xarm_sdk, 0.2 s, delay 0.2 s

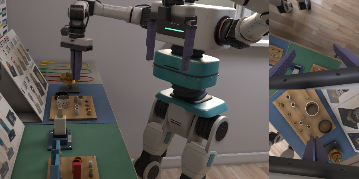R 460 -239 958, 1 0 -100, 29 -96 0, 6. L 439 221 1125, 0 0 -100, 0 100 0, 128. Base. Camera 1123 788 1323, -67 -68 -32, -73 68 8
right.set_servo_cartesian([459.7, -239.5, 958.5, -179.9, -0.6, 17.1])
right.set_gripper_position(38)
left.set_servo_cartesian([439.3, 220.6, 1124.8, -179.9, 0.0, -179.9])
left.set_gripper_position(850)
base.move(0.0, 0.0, 0.0)

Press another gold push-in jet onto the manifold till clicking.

right.set_servo_cartesian([436.3, -335.3, 965.0, -179.9, -0.2, 14.9])
right.set_gripper_position(0)
left.set_servo_cartesian([439.1, 220.8, 1124.6, -180.0, 0.0, -179.9])
